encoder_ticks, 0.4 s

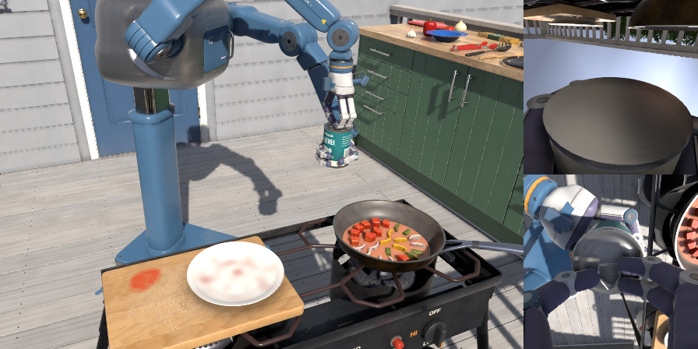R joints 137 -15 83 13 -52 48, 602 -126 970, 1 0 -100, 70 -71 1, 16, tips 0 -19 131, 12 14 133, -12 14 133. L joints 90 -18 57 111 -77 118, 609 -165 884, 11 -99 0, 99 11 2, 18, tips 0 24 142, 12 -10 143, -12 -10 143. Torso joints 713. Camera 847 -1213 1394, -35 82 -46, 92 39 0
3606,1880,2997,2198,1458,2592,16,0,-19,131,12,14,133,-12,14,133,3074,1847,2702,3309,1166,3391,18,0,24,142,12,-10,143,-12,-10,143,713

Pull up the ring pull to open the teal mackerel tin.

3614,1879,2991,2197,1443,2592,0,0,1,116,12,-4,120,-12,-3,120,3058,1849,2695,3305,1161,3395,3,0,-2,131,12,4,138,-12,4,138,713
